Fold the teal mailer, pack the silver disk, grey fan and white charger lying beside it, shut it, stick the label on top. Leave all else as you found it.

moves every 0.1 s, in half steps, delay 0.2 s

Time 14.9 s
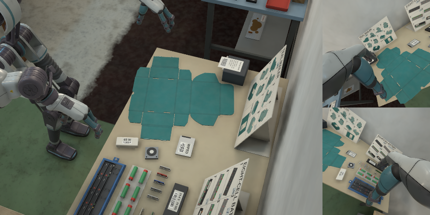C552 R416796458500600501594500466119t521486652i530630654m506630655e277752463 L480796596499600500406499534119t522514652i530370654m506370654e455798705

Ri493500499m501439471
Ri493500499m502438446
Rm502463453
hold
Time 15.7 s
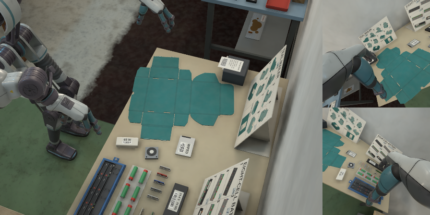C552 R416796458500600501594500466085t521486652i521629653m508555597e277753463 L480796595499600500406499534119t522514652i530370654m506370654e455798705

hold
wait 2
R500504498
R501508494502500500500
R500514490
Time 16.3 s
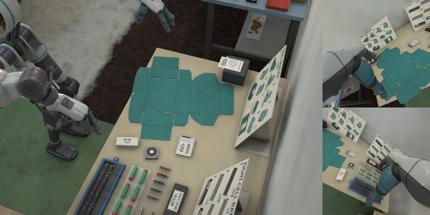C552 R416796458500600501594500466085t521486652i521629653m509555593e277753463 L480796595499600500406499534119t522514652i530370654m506370654e455798705

R501518488502502498500
R501524486504502499500
R503530484506502499500e500522500
R505532485506502499500e504526501
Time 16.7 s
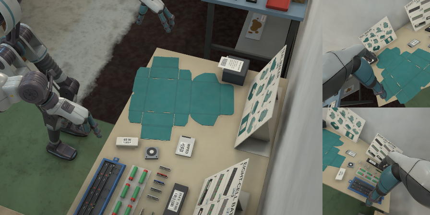C552 R416799456500600503594501465085t521486652i521629653m509555593e277757463 L480796596499600500406499534119t522514652i530370654m506370654e455798705

R509542488506502499500e511544498
R513544486506502499500e513550499
R517552489508500500500e516556499
R522554492506500499500e525552499
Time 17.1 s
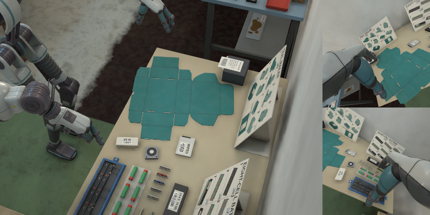C552 R417807453501600508593502464085t521486652i521629653m509555593e278764463 L480796596499600500406499534119t522514652i530370654m506370654e455798705

R527560500508498502500e529558500
R534560505508496502500e539558500
R542562513506496499500e545556501
R549564521506494501500e549556502
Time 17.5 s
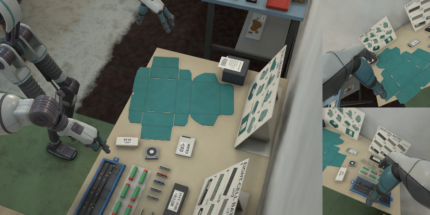C552 R422819452500599514594505466085t521486652i521629653m509555593e283776463 L480796595499600500406499534119t522514652i530370654m506370654e455798705

R556562526506492501500e556554504
R562560534506490501500e562552505
R567556543504488501500e568546506
R571554550502488502500e574542510
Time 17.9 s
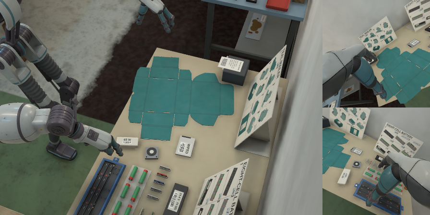C552 R433833457498598519595507471085t521486652i521629653m509555593e294789463 L480796595499600500406500534119t522514652i530370654m506370654e455798705

R574546555502486502500e578534510
R577542559500486502500e581528511
R579538562498484502500e583524514
R578526564498484502500e585516514
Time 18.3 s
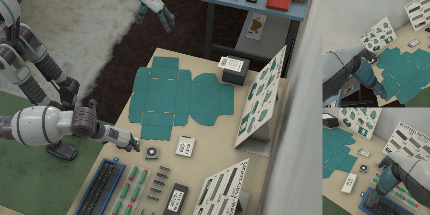C552 R449844468494598521598510481085t521486652i521629653m509555593e311798465 L480796595499600500406500534119t522514652i530370654m506370654e455797705

R576522565496484501500e585508516
R574518567494482501500e582504517
R572510564492484500500e580496517
R567508561491484502500e578492519
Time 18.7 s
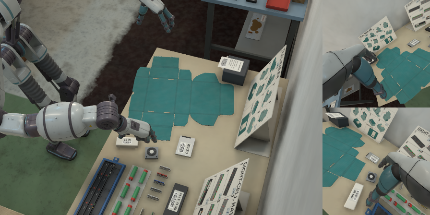C552 R465850482489598518599512493085t521486652i521629653m509555593e329802468 L480796595499600500406499534119t522514652i530370654m506370654e455798705

R561504558491484502500e572490517
R557496551490486500500e566486518
R549498547490486500500e559486519
R546492543492488500500e554482518
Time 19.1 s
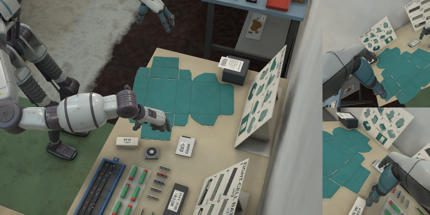C552 R479851494486598510599514504085t521486652i521629653m509555593e346800472 L480796595499600500406499534119t522514652i530370654m506370654e455798705

R539496539492490500500e548484516
R534494532492492500500e540484513
R527492526492492500500e534484511
R520496521494494501500e527488510
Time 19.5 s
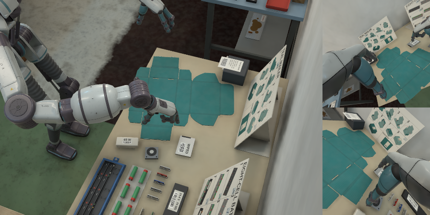C552 R489850503485599502598515512085t521486652i521629653m509555593e359797476 L480796595499600500406499534119t522514652i530370654m506370654e455798705

R516494514496496499500e519492508
R510496508498496500500e511494504
hold
hold
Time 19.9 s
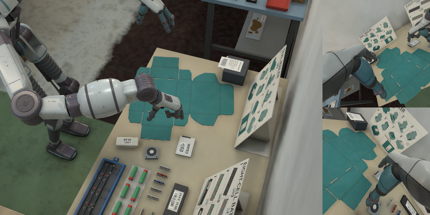C552 R493849507484599498598516515085t521486652i521629653m509555593e365794478 L480796595499600500406499534119t522514652i530370654m506370654e455798705

hold
hold
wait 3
R502508500t500501500i500495501 L512520509500512500500t500499500i500501500m500501500e496484538
R502514500t500504501i500489502 L525540518500522500500t500496501i500504501m500504500e486482567
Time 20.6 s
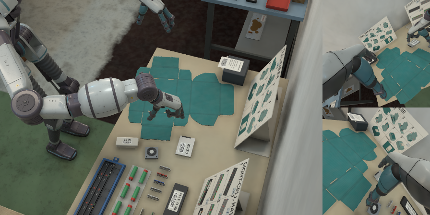C552 R493849507485599498597516516085t521486652i521629653m509555593e365794478 L480796595499600500406499534119t522514652i530370654m506370654e455798705

R502518502t500507501i500487501 L533548526500526500500t500493501i500507501m500508500e478500567
R503514503t500509501i500488501 L533544526498528500500t500491501i500509501m500510500e476512556
R502520500t500510500i500489500 L530548523498528500500t500490500i500510500m500510500e474528548
R500518498t500510500i500490500 L530548521498526500500t499490500i500510500m500510500e473534539
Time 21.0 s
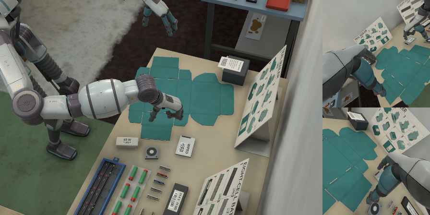C552 R494851507485599498597516516073t522492653i522616654m509555593e366794479 L485804599500600501412499548111t522508653i530377655m506376654e453796715

R503514497t500510500i500490495 L531546519498526500500t499490500i500509500m500511500e474526535
R502518498t500511500i501490489 L532548523500526500500t500490500i500510500m500511500
R502516500t500510498i502490484 L532546523498526500500t500489500i500510500m500511500
R502518502t500510492i501496492 L532548523498526500500t500489500i500510500m500511500
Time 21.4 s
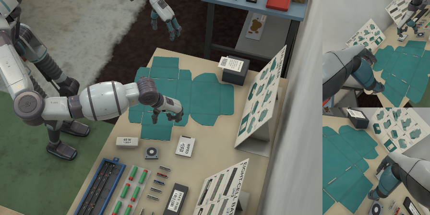C552 R494855507485599498597516516053t522505653i522602651m509555593e366796479 L492814603500600501424499565085t521495653i530390655m506390654e448801724

R502518500t502511484i502497492 L530546521498526500500t500490500i500510500m500511500
R502518500t502510483i501498496 L530546521500526500500t500490500i500511500m500511500
R502516498t500506495i500497499 L530548521500526500500t500491500i500511500m500510500
R502516498t500508501i501491497m500500497 L530548521500526500500t500491500i500506500m500505500
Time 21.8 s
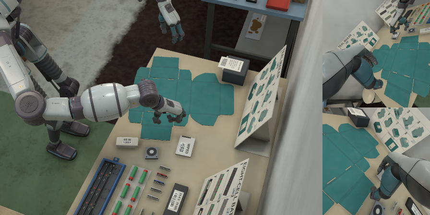C552 R494859507484599498597516516033t524520641i524593637m509555593e366798480 L498824608500600500438500578058t521482653i530403655m506404654e444804730

R502518500t500501497i500500499m499500500 L530546521500526500500t500497500i500505500m500505500
R502518500t501503497i501497497m500500499 L530548521500528500500t501494499i500507499m500504499
R502518500t500497496i499505501m500500502 L529550518498528500500t500501500i500502500m500501500
R504516501t500498498 L527550516498526500500t500498500m500501500
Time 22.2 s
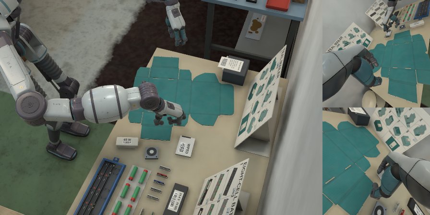C552 R495863507484599498597516516025t524527636i525589635m508555592e367799481 L505834612500600501455499589040t521473653i530413655m506412654e441806732

R502516500 L525550516500526500500t500492499i500505499m500503500
R502516498i500501500 L522552513500526500500t500499500i500499500m500501500
R502518498 L520554510500526500500t500501500m500499500
R502518498 L521556508500524500500
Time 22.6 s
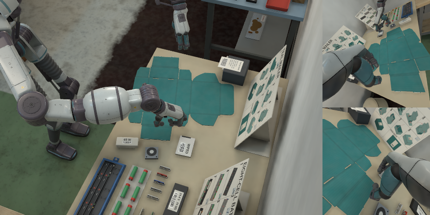C552 R495866507484599498597516516028t524525634i524592636m509555593e367801482 L510845616500600500474500597031t522468653i530417654m506415654e441808731

R502516498 L519560508500520500500i500499500
R502516500 L517566506502514500500e502514482
R502516500 L515570505
R502516500 L514566503
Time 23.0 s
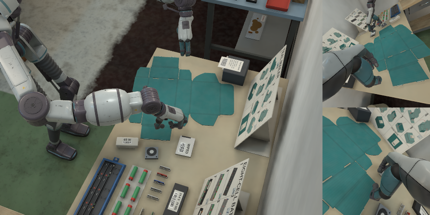C552 R496870507484599498597516516028t524525633i524592635m509555593e367803483 L514858618500600499491500600036t521471653i530414655m506414654e441812727

R502510500 L506544499
L502514500500500498500
hold
hold
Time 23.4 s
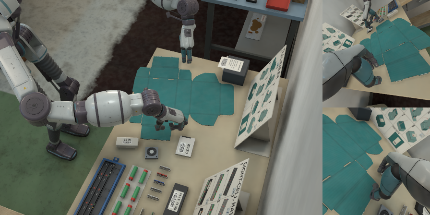C552 R496873507484599498597516516028t524525633i524592635m509555593e368804484 L517869618499600500492500600036t521471653i530414655m506414654e440816724

hold
hold
R494526499 L497526497
R488550498e491514502 L491548496
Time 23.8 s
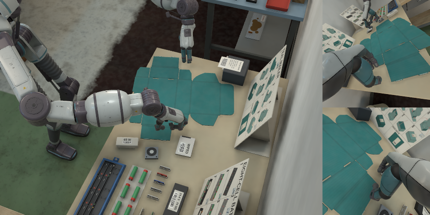C552 R496873507485599498597516516028t524525633i524592635m509555593e368804484 L517869618500600500492500600036t521471653i530414655m506414654e440816724

R486554499 L488552498
R492532498 L492534500
R484520501 L485518501
R474510505 L475510503
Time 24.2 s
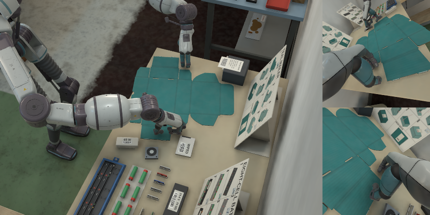C552 R494881507484599498597516516028t524525633i524592635m509555593e367806484 L515877618500600500492500600036t521471653i530414655m506414654e439819724

R464508507498502500500 L474510505500504500500
R455508509500506502500 L480510506500506500500
R446508513500510502500 L482510508502510502500t501500501
R437508515500512502500 L482510508502512502500
